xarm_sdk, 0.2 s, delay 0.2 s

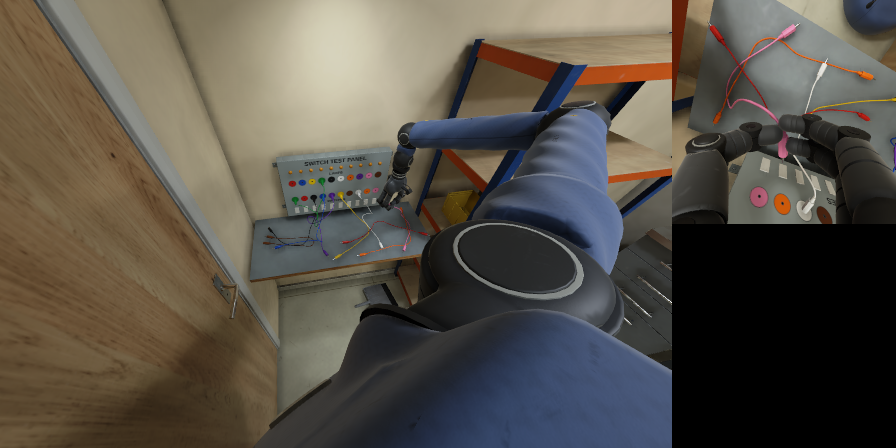R 513 -823 175, 4 0 -100, 22 98 1, 0, tips 0 -13 159, 15 3 160, -15 13 160. Base. Head -44 46. Camera 111 -68 912, 49 -48 -73, -70 -72 0
arm.set_servo_cartesian([512.6, -823.0, 175.2, 179.5, 2.2, 167.5])
arm.set_gripper_position(0)
arm.move_thumb(0.0, -12.9, 159.2)
arm.move_index(15.2, 3.1, 160.0)
arm.move_middle(-15.2, 13.1, 160.3)
base.move(0.0, 0.0, 0.0)
head.move(-44.2, 46.3)

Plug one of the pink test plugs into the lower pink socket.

arm.set_servo_cartesian([580.2, -840.1, 168.4, 179.6, 1.8, 145.7])
arm.move_thumb(0.0, 7.8, 145.0)
arm.move_index(15.2, -12.8, 149.0)
arm.move_middle(-15.2, -5.9, 150.3)
base.move(-0.1, 0.0, 0.0)
